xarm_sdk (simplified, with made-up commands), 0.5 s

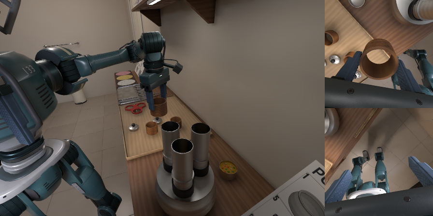R 369 -188 1244, 0 0 -100, 0 -100 0, 110. L 420 253 1109, 0 1 -100, -31 -95 -1, 65. Base. Camera 613 -223 1364, -31 82 -48, 95 31 -8
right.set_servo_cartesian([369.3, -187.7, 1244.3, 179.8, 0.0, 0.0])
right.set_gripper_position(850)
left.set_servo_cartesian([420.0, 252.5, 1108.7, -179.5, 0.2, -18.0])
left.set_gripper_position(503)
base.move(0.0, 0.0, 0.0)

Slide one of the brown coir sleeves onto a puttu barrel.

right.set_servo_cartesian([369.3, -187.9, 1244.1, 179.8, 0.1, 0.0])
left.set_servo_cartesian([476.4, 163.6, 1176.4, -179.4, 0.1, -18.0])
left.set_gripper_position(426)
